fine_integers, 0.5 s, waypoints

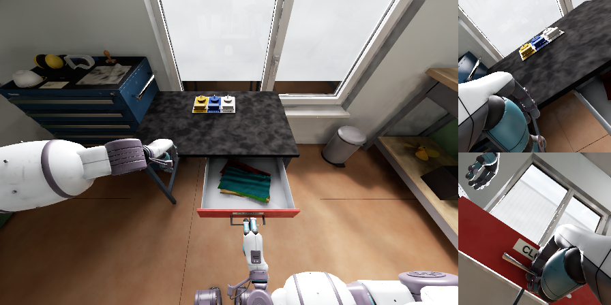R 364 -81 712, 82 -1 -58, 58 1 82, 0, tips 21 51 152, 30 63 154, 6 60 153. L 561 244 880, 4 0 -100, -100 1 -4, 33, tips 21 -31 153, 30 -85 154, 6 -85 154. Base. Head 0 52. Camera 199 0 1418, 62 0 -79, 0 -100 0
36440,-8118,71221,16407,16439,8417,0,2110,5056,15198,2998,6260,15378,630,5991,15255,56127,24444,88011,-21919,22103,-533,3349,2082,-3136,15329,3002,-8525,15435,586,-8526,15427,0,0,0,2,9072

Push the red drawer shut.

40241,-8114,71414,16402,16436,8427,22,2350,7033,14387,2896,4886,14775,675,5747,15050,56126,24450,87984,-21922,22105,-530,3288,2097,-3124,15330,3002,-8470,15484,584,-8434,15430,6,7,0,-147,8967
